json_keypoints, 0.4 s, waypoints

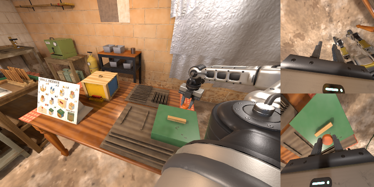R 222 -577 236, 0 0 -100, -100 -5 0, 34. L 408 190 329, 0 0 -100, -63 -77 0, 34. Base. Head -46 36. Camera 100 -63 642, 57 -58 -58, -72 -70 0
{"right": {"points": [222.0, -577.4, 355.5, 249.1, -576.0, 235.5, 194.9, -578.5, 235.5]}, "left": {"points": [408.1, 190.2, 448.7, 391.3, 169.1, 328.7, 425.4, 210.7, 328.7]}, "base": [0.0, 0.0, 0.000], "head": [-0.801, 0.620]}

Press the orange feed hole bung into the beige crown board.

{"right": {"points": [222.6, -577.3, 355.5, 244.5, -576.2, 235.5, 200.3, -578.3, 235.6]}, "left": {"points": [408.9, 190.3, 448.3, 391.9, 169.3, 328.3, 426.0, 210.8, 328.3]}, "base": [108.5, 4.8, 0.093]}
